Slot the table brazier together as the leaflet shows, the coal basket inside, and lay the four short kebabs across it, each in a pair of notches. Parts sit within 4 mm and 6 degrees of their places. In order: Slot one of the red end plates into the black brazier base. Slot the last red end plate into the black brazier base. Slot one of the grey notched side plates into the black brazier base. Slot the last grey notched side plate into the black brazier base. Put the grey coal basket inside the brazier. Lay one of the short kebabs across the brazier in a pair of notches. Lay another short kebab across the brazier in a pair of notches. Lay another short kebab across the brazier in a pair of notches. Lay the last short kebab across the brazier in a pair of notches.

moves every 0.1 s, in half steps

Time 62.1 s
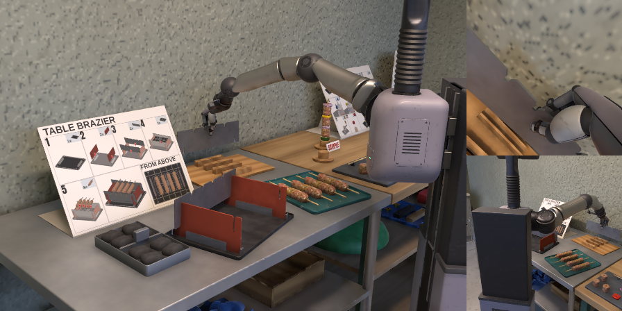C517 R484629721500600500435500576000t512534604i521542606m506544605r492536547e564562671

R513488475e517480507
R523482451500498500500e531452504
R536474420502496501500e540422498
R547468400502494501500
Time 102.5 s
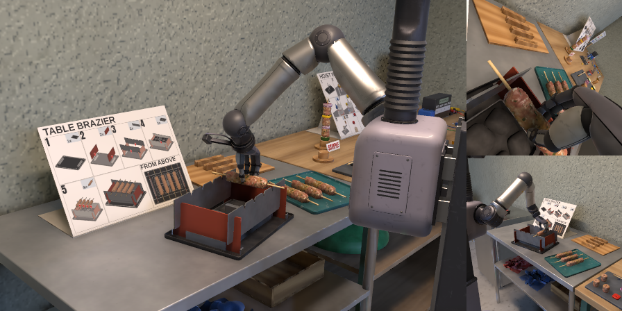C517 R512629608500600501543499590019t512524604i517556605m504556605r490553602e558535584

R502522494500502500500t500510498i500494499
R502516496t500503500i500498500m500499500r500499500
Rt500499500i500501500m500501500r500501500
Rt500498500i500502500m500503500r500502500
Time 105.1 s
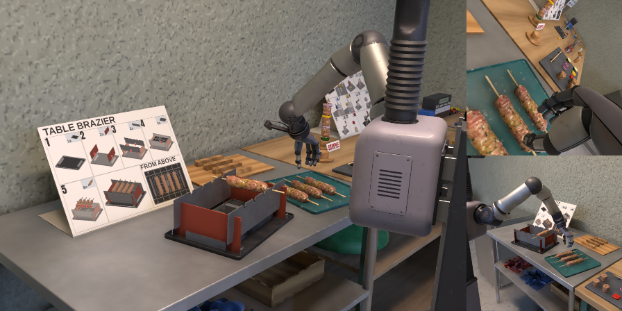C517 R561633654499600499571501570033t512516605i517562606m504562605r489563602e590539601

R586538578503516499500
R560552554503512499500
R534556528
R515546511
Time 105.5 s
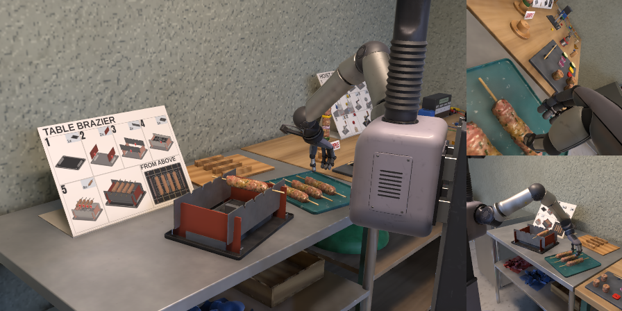C517 R573640664500600500576500565033t512516605i517562606m504562605r490563602e592547606

R506528502
hold
hold
hold
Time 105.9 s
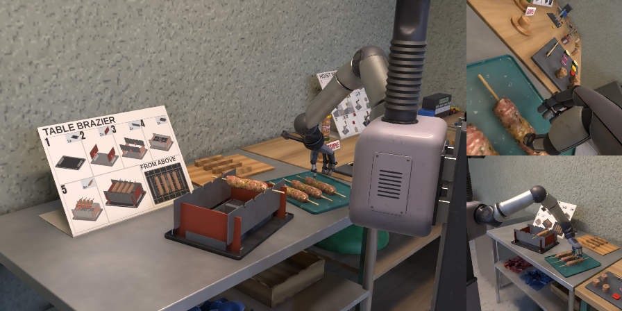C517 R574645665500600500577500564033t512516605i517562606m504562605r490563602e591549607

hold
hold
R499498497
R497498497
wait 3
R499520497
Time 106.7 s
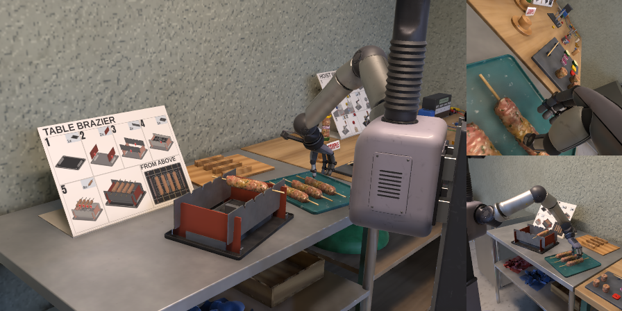C517 R574645665500600500577500564033t512516605i517562606m504562605r490563602e591549607

R502540496498502499500e496530514
R502552496
R502548496t500505500i500495500m500496500r500495500
R501532498t500506500i500494500m500495500
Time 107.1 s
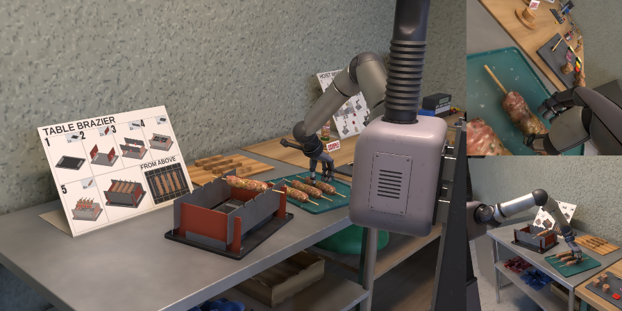C517 R574652665500600499577500564032t512517605i517562606m504562605r490562602e590554609

Ri500494500m500495500r500495500
R499506497t500505500i500494500m500495500r500495500
Rt500505500i500499500m500495500r500495500
Rt501500500m500495500r500495500
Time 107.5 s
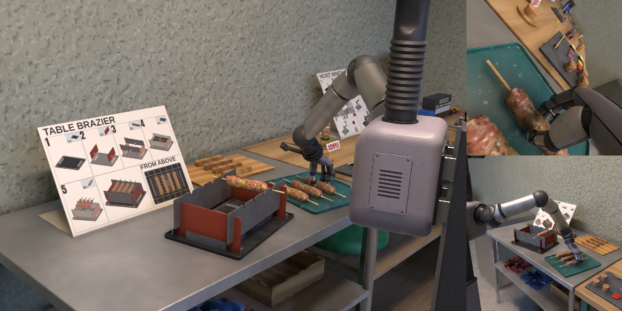C517 R574654665500600500577500563022t512522605i517557606m504556605r490555602e589555610

Rt501504499i500496499m500500499r500495500
Rt501509497i500492498m500498499
Rt501515495i500490497m500498498r500498499
Rt501516496m500497499r500497499
Rt501515496m500497499
R501490498
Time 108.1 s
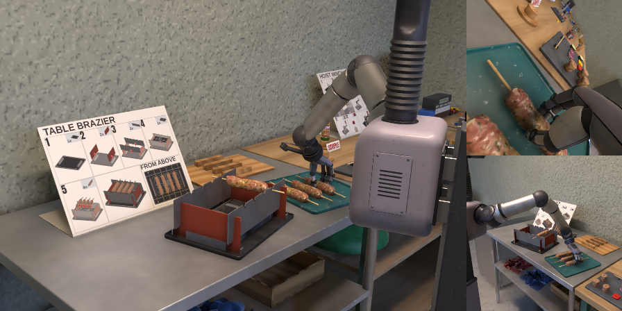C517 R574654665500600499577500564020t513523604i518555605m503555605r489552602e589555610

R501474498
R501460498
R501450498
R499452497
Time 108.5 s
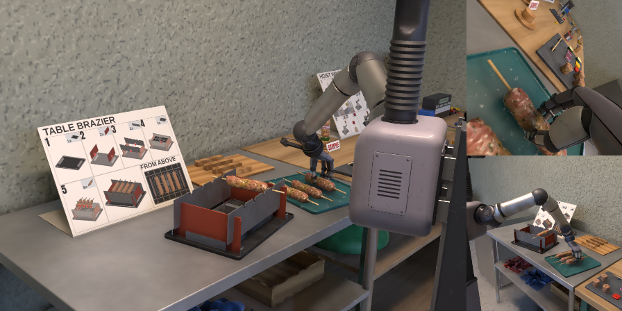C517 R574649665500600499577500563019t513523604i518555605m503555605r489552603e590552608

R501460498e517480492
R501474498
hold
hold
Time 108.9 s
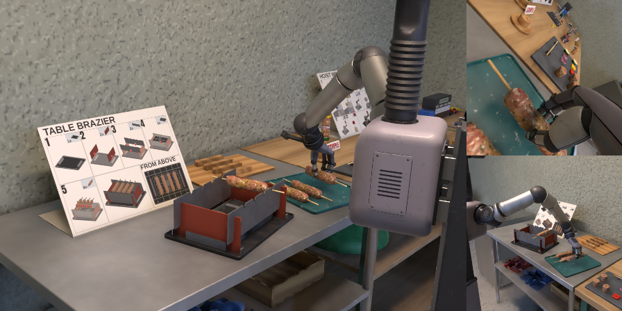C517 R574645665500600499577500564019t513523604i518555605m503555605r489552603e592549607

hold
R479486478500496500500
R458476456500492500500
R430462429500486500500e478458475
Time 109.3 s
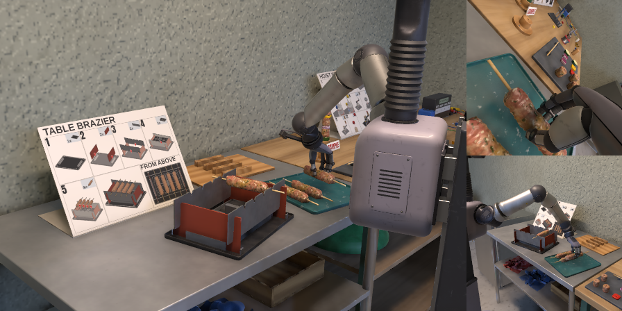C517 R571643662500600499576500565019t513523604i518555605m503555605r489552603e591547606

R412452410500484500500e472452469
R399444396500482500500t500514496r501496499e468450462
R393442389500480500500e463450460
R392440386500480500500e459454459
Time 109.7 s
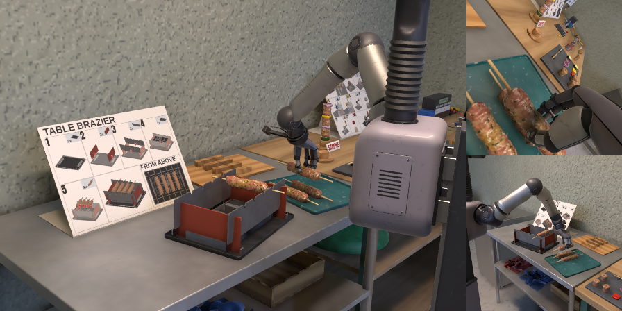C517 R556635647500600500569500572019t513523604i518555605m503555605r490552603e586539600

R392440386500480500500e457458458
R390442386500480500500e453464456
R390444386498478499500e450470455
R386454384498478499500e442478453
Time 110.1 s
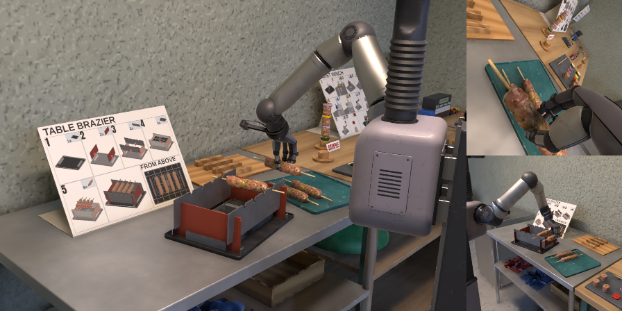C517 R538626629500600500560500580019t513523604i518555605m503554605r490552603e578532593

R385464381498478499500e432486451
R384482379500478500500e421496451
R385498381500478500500e415506451
R397512391497480501500e415516455
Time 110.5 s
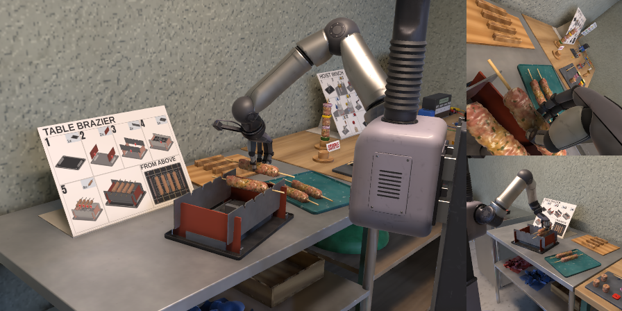C517 R518621610501600500550499587019t513523604i518555605m503554605r490551603e565531585

R413522408497484501500e426522460
R441528435e444522474
R468530462499494502500t499514496
R487522484
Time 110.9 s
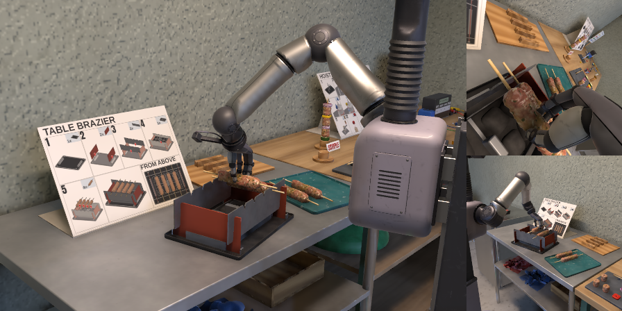C517 R507625598501600500544500590019t513523604i518555605m503554605r490551603e554534580

hold
hold
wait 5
R503496499
hold
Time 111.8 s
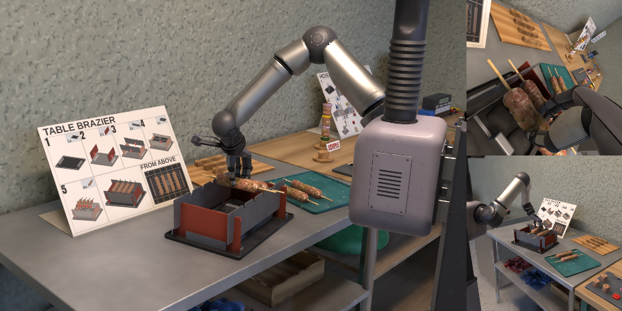C517 R506627597500600499543500590019t512523604i518555605m503554605r490552603e554535579

hold
R501498498
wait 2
R499510497501500498500
R499520497
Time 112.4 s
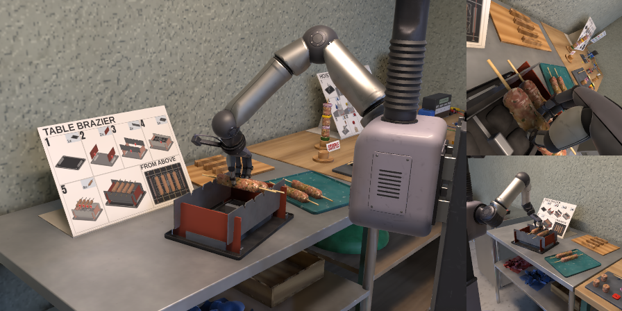C517 R506628597501600499543500590019t512523604i518555605m503554605r490552603e553535579

R499528497499502497500
R499526497t499511497i500494498
R499518497t500504499i500498500m500499500r500499500
Rt500499500i500501500m500501500r500501500
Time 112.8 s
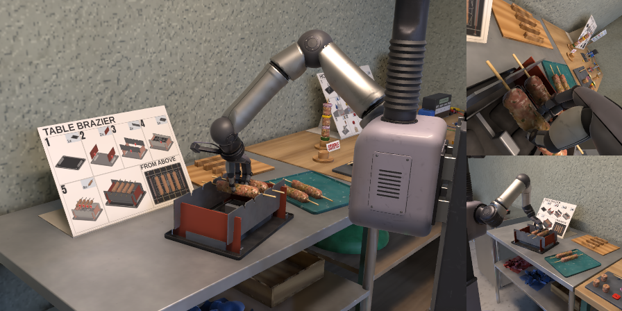C517 R506632597502600499544500590020t512522604i518555605m503554605r490552603e551537579

Rt500498500i500502500m500502500r500502500
Rt500497500i500503500m500504500r500504500
Rt500496500i500504500m500505500r500505500
Ri500504500
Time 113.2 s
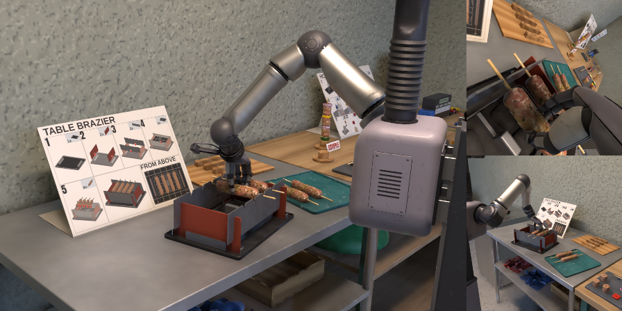C517 R506633597502600499544500590026t512519604i518558605m503558605r490555603e551538579

Rm500503500r500507499
hold
hold
Rr500501500
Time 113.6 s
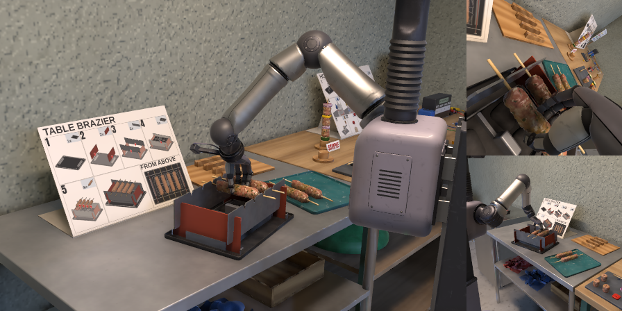C517 R506633597502600499544500590031t512517604i518561605m503561605r490562602e550538579

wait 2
R503474499
R507450503t500499500i500501500m500501500r500501500e527478503
R522440520502504501500e543470512
R543448542502508501500e553472523
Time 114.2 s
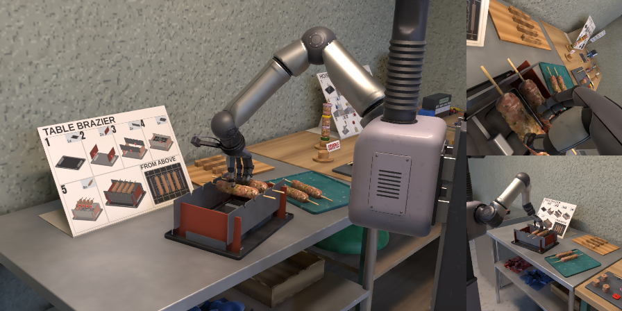C517 R507627598502600499544500590032t512517604i518562605m503562605r490562602e554535580

R569478573502516501500e560482537
R590506595500520500500e563494546
R602526609500522500500e562506553
R606534613502522501500e562512555
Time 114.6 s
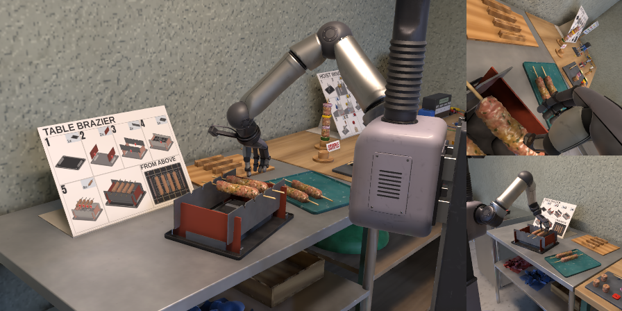C517 R518625610501600499551500586033t512516604i518562605m503562605r490563602e564533587

R609536612502524501500e560516552
R609536612502524501500e558520548
R609536612502524501500e556526548
R608536614502524501500e555530545
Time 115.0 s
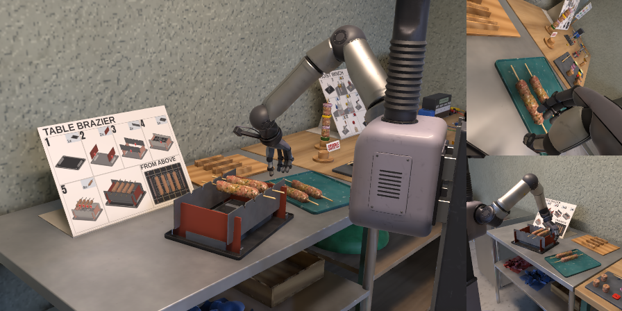C517 R538632631500600499564500577033t512516604i518562605m503562605r490563602e574536595

R608536614502524501500e551534544
R607536611503522499500e547540542
R595536599503520499500
R580536582503516499500
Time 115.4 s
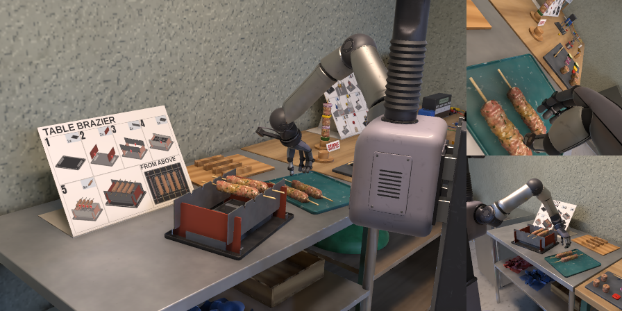C517 R555638650500600500573500568033t512516604i518562605m503562605r490563602e583542602

R553534553502512501500
R529530528
R511522509
hold
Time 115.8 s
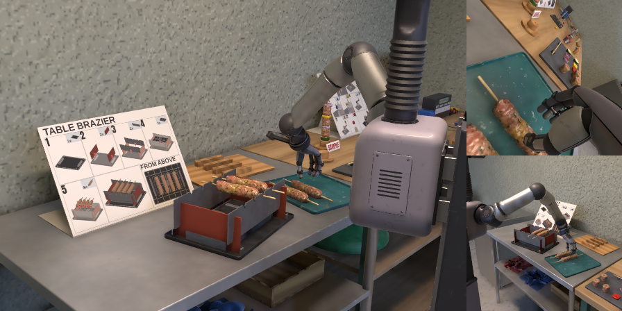C517 R562644657500600500577500564033t512516604i518562605m503562605r490563602e584546605

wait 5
R499498497
hold
hold
R499510497
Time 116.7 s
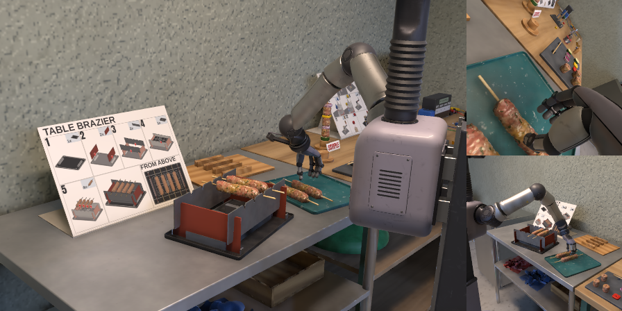C517 R562644657500600501577500564033t512516604i518562605m503562605r490563602e584547605

R498524495499500497500
R500538496e488528512
R500544496
R502540496
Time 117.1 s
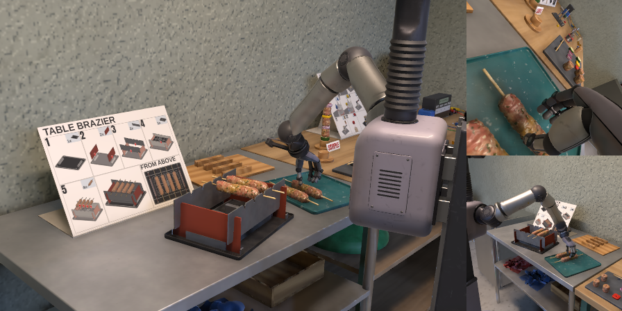C517 R562650657501600500577499564033t512516604i518562605m503562605r490563602e582550607

R502532496t500505500i500496500m500496500r500496500
R500518496i500495500m500495500r500495500
R499510497t500505500i500495500r500495500
Rt500504500i500495500m500495500r500495500
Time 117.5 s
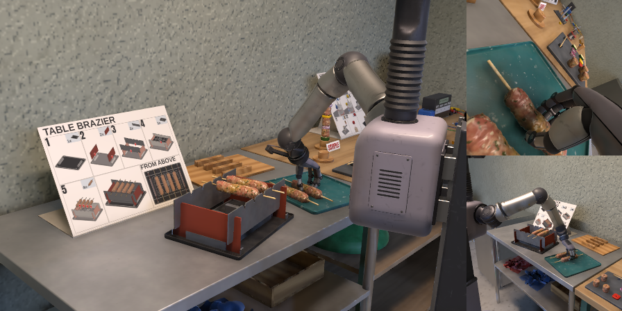C517 R562654656501600500577499564025t512521604i518558605m503558605r490558602e580553608

Rt500504500i499500500m500495500r500495500
Rt500499500m500495500r500495500
Rt501503499i500497499m500500499r500495500
Rt501509498i500494499m500499499
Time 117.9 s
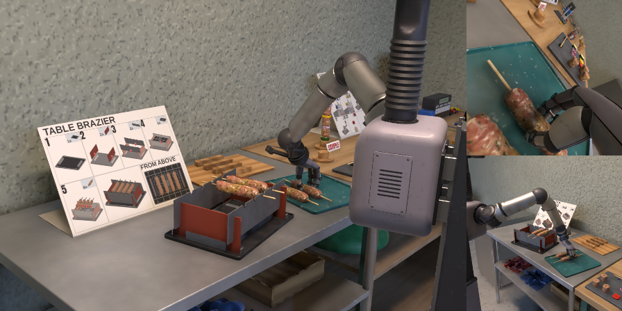C517 R562654656501600500577499564023t512521605i517557605m503555605r490553602e580553608

Rt501515496i500491498m500498499
Rt501515496m500497499r500498499
Ri500492498m500496499r500497499
R501490498
R501474498
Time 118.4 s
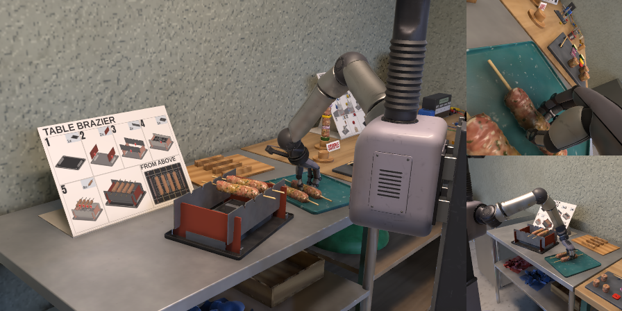C517 R562654656501600500577499564020t513523604i518556605m503555605r489552602e580553608

R501458498
R501450498
R501454498e521476492
R501462498500502500500
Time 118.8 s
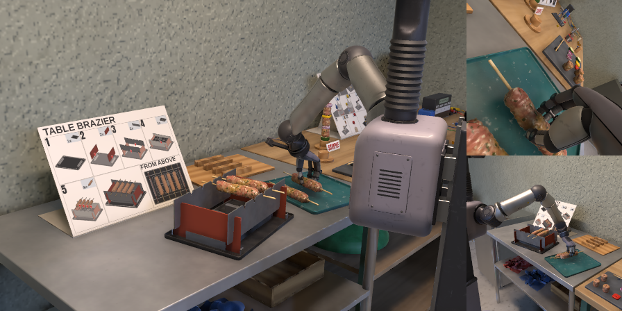C517 R562647656501600500577499564019t513523604i518556605m503555605r489552602e582549606

R501474498
hold
hold
hold
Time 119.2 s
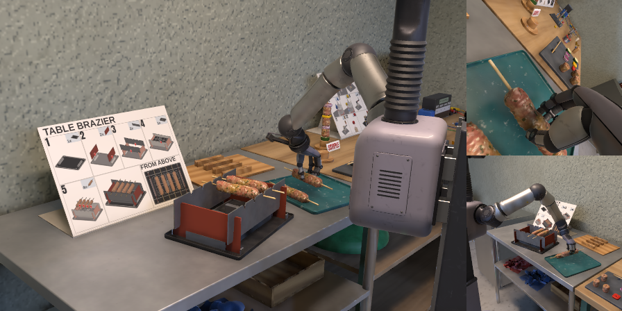C517 R562644657501600500577500564019t513523604i518556605m503555605r489552602e584547605

hold
R496476494500498500500
R489456485
R467440460500492500500e506460476
R445436435500488500500e495454470
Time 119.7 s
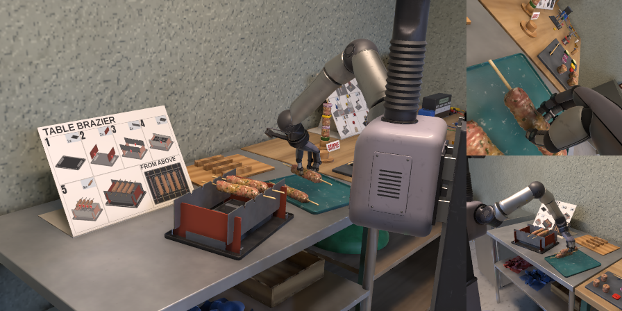C517 R561640655501600500577500564019t513523604i518556605m503555605r489552602e584543603

R425438411500484500500e483452464
R412442400500482500500e473454460
R407446393500482500500t499514496i499491498e466458457
R404450389500480500500e462464458
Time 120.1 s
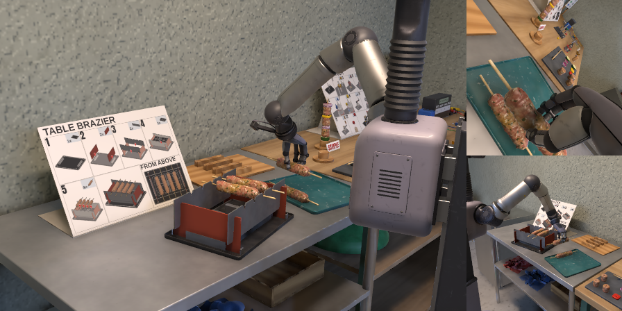C517 R547630640500600500570500572019t513523604i518556605m503555605r489552602e581536597

R403456387500480500500e455470457
R403462385498480499500e449476456
R402472384498480499500e443484456
R400480383497478501500e437490454
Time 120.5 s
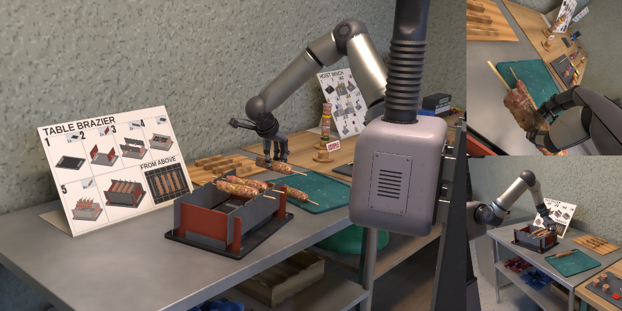C517 R530623621501600500561499579019t512523604i517555605m503555605r489552602e572531590

R400490383499478502500e431498453
R400498383499478502500e425504451
R401502381500480500500e422512449
R402506384498480499500
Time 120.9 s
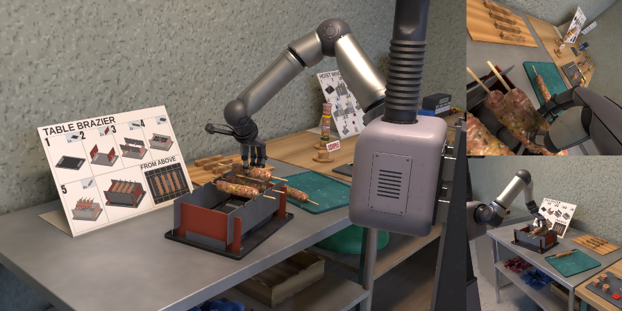C517 R514622603500600500551499586019t512523604i517555605m503554605r489552602e560531581

R414512396497482501500
R429518416499484502500
R454522444499490502500
R477524468
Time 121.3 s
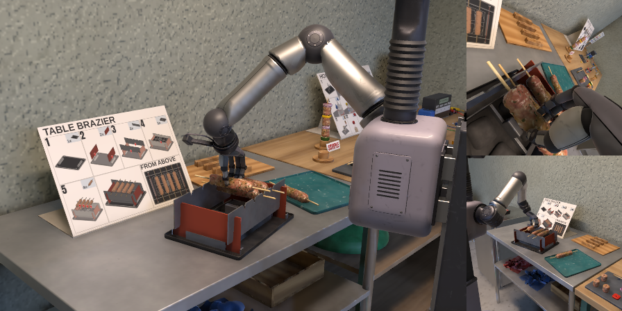C517 R502624589501600500543500590019t512523604i517555605m503554605r489552602e549534573

R492518488
hold
hold
hold
hold
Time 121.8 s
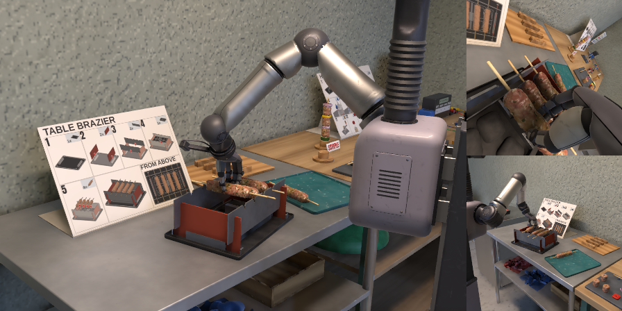C517 R500628587500600500542500591019t512523604i517555605m503554605r489552602e547536573

hold
hold
hold
R503498499
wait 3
R499508497e496508505
R499520497502502501500e490514504
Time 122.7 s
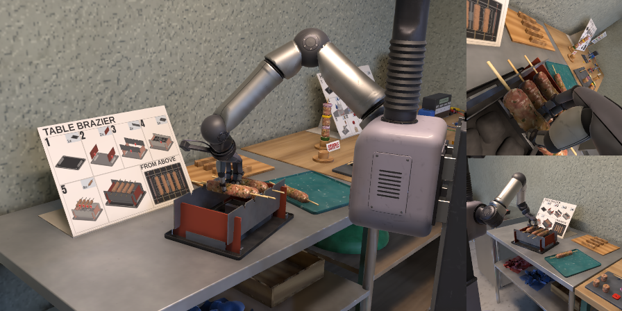C517 R500628587500600500542500591019t512523604i517555605m503554605r489552602e548536573

R499526497
R499526497t500510497i500494498m500498499
R499518497t500503500i500498500m500499500r500499500
R501508498t500499500i500501500m500501500r500501500
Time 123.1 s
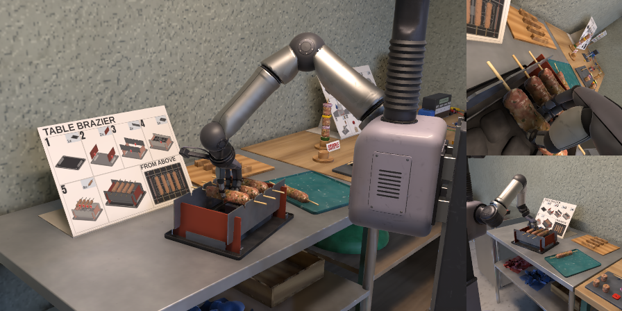C517 R499632587500600500543500590020t512522604i517556606m503555605r489552602e545539573

Rt500498500i500502500m500502500r500502500
Rt500497500i500503500m500504500r500504500
Rt500496500i500504500m500505500r500505500
Rt500496500i500505500m500505500r500508500
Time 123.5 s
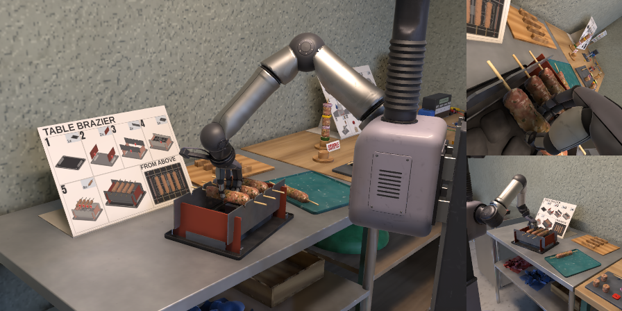C517 R499632587500600500543500590028t512518605i517559606m503559605r489557602e545539573

Rt500498500i500503500
hold
Rt501500500
hold
hold
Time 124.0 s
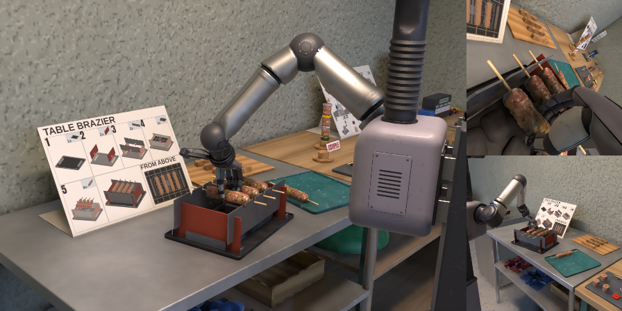C517 R500632587500600500543500590031t512517604i517561606m503561605r489562602e545539573

R507476505500502500500t500499500i501501500m501502501r500501500
R518456519500506500500
R546450555500512500500m500501500e556466532
R576458591500518500500e573468553
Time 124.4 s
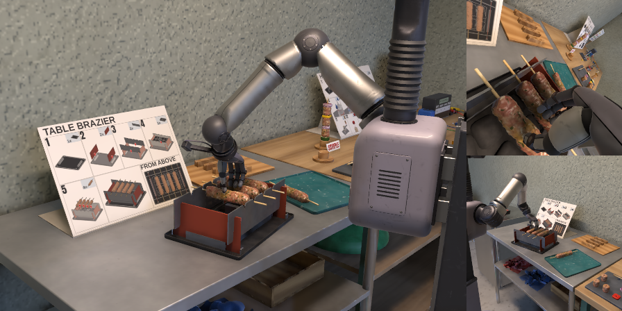C517 R502627590500600500545500589033t513516604i518562606m504563606r489563602e549535575

R599470619500524500500e586472563
R609478631500528500500e592480565
R615490634500528500500e589490562
R615502634500528500500e583502561
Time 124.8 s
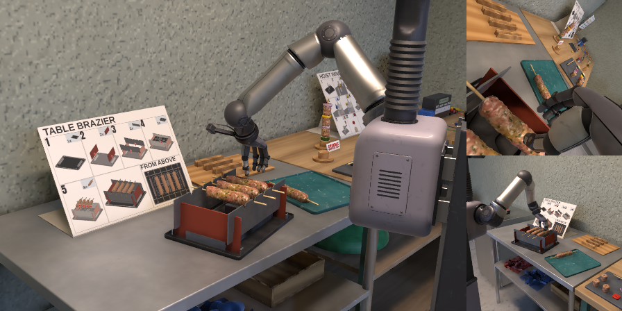C517 R519623611499600500558500582033t513516604i518562606m503562605r489563602e564532585

R613520633500528500500e573514559
R611534632500528500500e561526556
R609548631501526498500e551536554
R605556625501526498500e541546552
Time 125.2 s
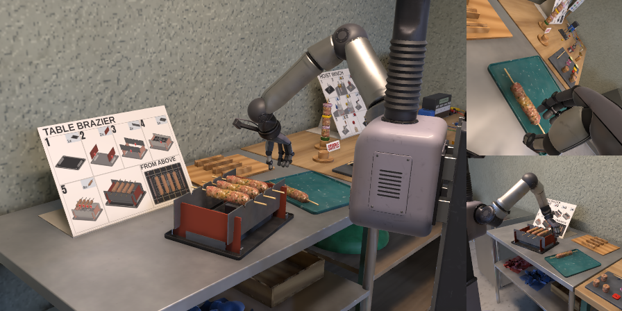C517 R535627630499600499569501573033t513516604i518562606m503562605r489563602e575535595

R587570602501520498500e523552549
R564578575503516499500e504556541
R538572542
R518558519
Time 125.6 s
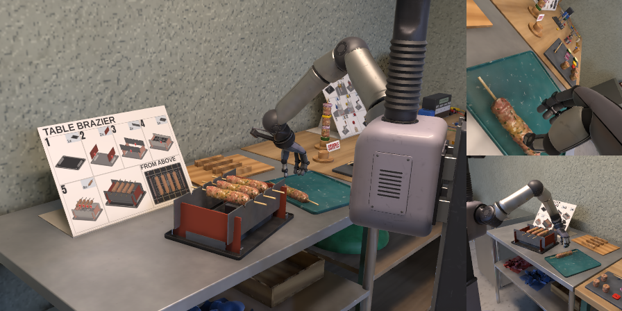C517 R550640648500600499577501564033t513516604i518562606m503562605r489563602e577544602

R507534505
hold
hold
hold
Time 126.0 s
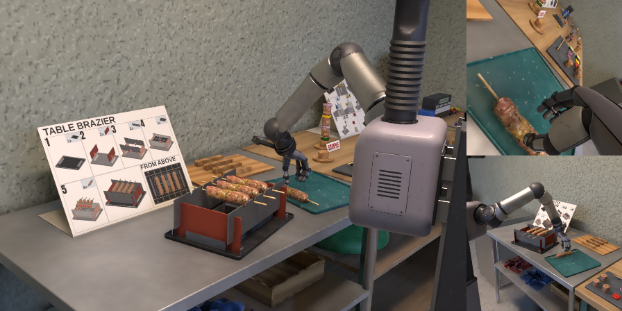C517 R551645648500600500577500564033t513516604i518562606m503562605r489563602e576547603

hold
R499520497
R499540497
R499550497
R498546499t500504500i500494500m500496500r500495500
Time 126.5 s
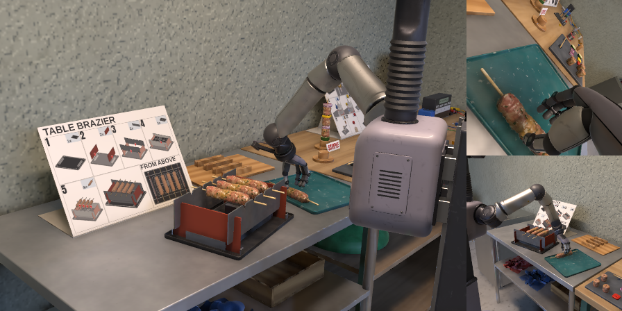C517 R551650648500600500577500564033t513516604i518562606m503562605r489563602e573550604

R499532497t500505500m500495500r500494500
R499518497500500500500t500505500i500494500m500495500
Rt500504500i500493500m500495500r500494500
Rt500504500i500499500m500495500r500494500
